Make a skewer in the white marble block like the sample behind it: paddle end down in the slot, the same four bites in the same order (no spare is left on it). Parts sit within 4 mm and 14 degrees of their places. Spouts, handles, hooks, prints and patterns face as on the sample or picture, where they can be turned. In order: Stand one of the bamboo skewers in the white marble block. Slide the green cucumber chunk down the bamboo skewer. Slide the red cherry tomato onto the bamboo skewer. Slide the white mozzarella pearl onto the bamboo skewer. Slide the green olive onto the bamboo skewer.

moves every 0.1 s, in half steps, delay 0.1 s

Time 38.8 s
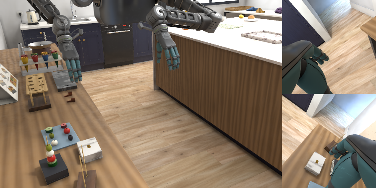C524 R427590500500600499541500409096t515488623i521606624m504606625r487607622e361476551 L524585512499600500459500591096t515512623i521394624m504394625r487393622e590552585

hold
B500500502
B501500508
B502500516
B503500525
B503500533
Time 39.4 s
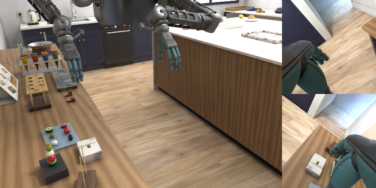C524 R430590498500600499544500410096t515488623i521606624m504606625r487607622e364476546 L527585513499600500456500590096t515512623i521394624m504394625r487393622e592552588

B504500542
B505500549
B506499557
B507499563
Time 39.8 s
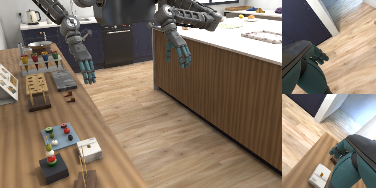C524 R446590491500600500554500416096t515488623i521606624m504606625r487607622e375476530 L540585518499600500446500584096t515512623i521394624m504394625r487393622e595552602

B508499569
B508498574
B508497579
B509497583
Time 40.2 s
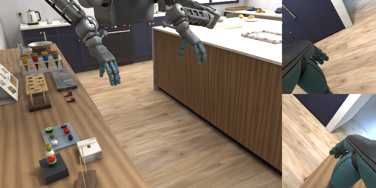C524 R472590484500600500570500428096t515488623i521606624m504606625r487607622e396476508 L559585529499600499430500572096t515512623i521394624m504394625r487393622e597552623

B510497586
B510496588
B510495590
B509494591
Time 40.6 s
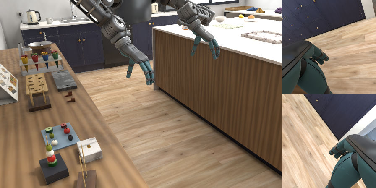C524 R505590483500600500585500447096t515488623i521606624m504606625r487607622e425476487 L579585547500600499415500553096t515512623i521394624m504394625r487393622e593552647

B509493591
B508493589
B508493587
B507493585
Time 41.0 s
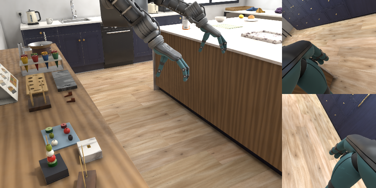C524 R537590488500600500595500470096t515488623i521606624m504606625r487607622e459476473 L593585569500600499405500530096t515512623i521394624m504394625r487393622e582552669

B506493582
B505493577
B505493572
B504493567
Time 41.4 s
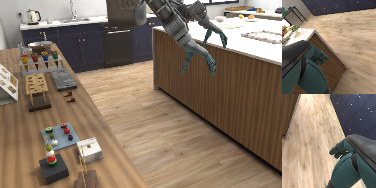C524 R564590500500600500600500492096t515488623i521606624m504606625r487607622e490476468 L600585591500600499400500508096t515512623i521394624m504394625r487393622e567552686

B503494561
B502495553
B502496546
B502496538
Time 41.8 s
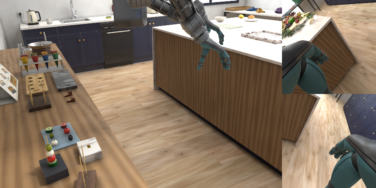C524 R580590512500600500600500508096t515488623i521606624m504606625r487607622e512476468 L601585608500600499400500492096t515512623i521394624m504394625r487393622e554552695

B501497530
B500498522
B500499513
hold
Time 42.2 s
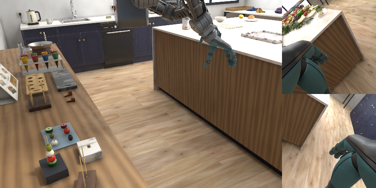C524 R588590519500600500599500516096t515488623i521606624m504606625r487607622e521476469 L601585616500600499401500484096t515512623i521394624m504394625r487393622e548552699

hold
hold
hold
hold
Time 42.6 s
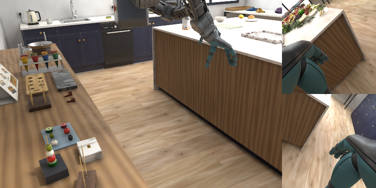C524 R588590519501600500599500516096t515488623i521606624m504606625r487607622e521476469 L601585616500600499401500484096t515512623i521394624m504394625r487393622e548552699

hold
R500502500 L500502500
R500510500e500510500 L500510500e500510500
R500522500e500522500 L500522500e500522500
R500536500e500536500 L500538500e500536500
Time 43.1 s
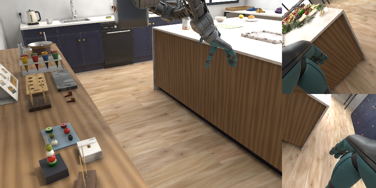C524 R588592519501600500599500516096t515488623i521606624m504606625r487607622e521478469 L601587616500600499401500484096t515512623i521394624m504394625r487393622e548554699

R500548500e501548497 L500548500e498544501
R500556500e503558493 L500556500e497550499
R500552500e502552496 L498552501e498548501
R500548500e501548497 L500548500e498546501
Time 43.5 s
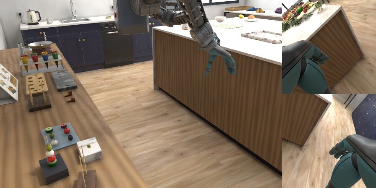C524 R588603519500600500599500516096t515488623i521606624m504606625r487607622e522489468 L601598616500600499401500484096t515512623i521394624m504394625r487393622e547563699

R500542500e498542501 L500542500e500544500
R500542500e498542501 L500542500e500544500
R500542500e499540503 L500542500e500544500
R500546500e500546500 L500544500e500544500
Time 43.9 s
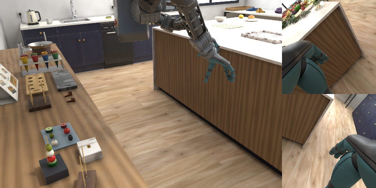C524 R588611519501600500599500516096t515488623i521606624m504606625r487607622e521497468 L601606616500600499401500484096t515512623i521394624m504394625r487393622e547572699

R500546500e500546500 L500546500e500544500
R500544500e500544500 L500544500e500544500
R500542500e498542501 L500542500e500544500
R500540500e498540501 L500540500e500544500
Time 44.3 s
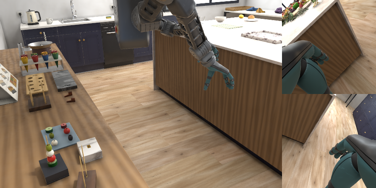C524 R588620519501600500599499516096t515488623i521606624m504606625r487607622e521506468 L601615616500600499401500483096t515512623i521394624m504394625r487393622e547581699

R500534500e496534505 L500534500e502540499
R500522500e497520507 L500522500e503530501
hold
hold
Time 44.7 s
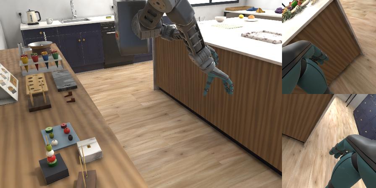C524 R588625519501600500599499516096t515488623i521606624m504606625r487607622e521511469 L601620617500600499401500484096t515512623i521394624m504394625r487393622e548587699

hold
hold
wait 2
Ri499500500m500496500
Ri497500500m500476497r500484501
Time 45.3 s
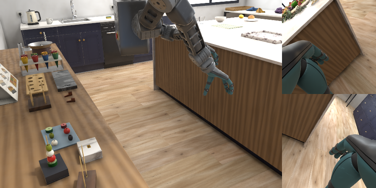C524 R588625519501600500599500516096t515488623i521606624m504606625r487607622e521511469 L601620616500600499401500484096t515512623i521394624m504394625r487393622e548587699

Ri496500500m501449480r500456492
Ri495500500m502444456r502437465
Rm502464456r503451448
Rm501487472r502477457
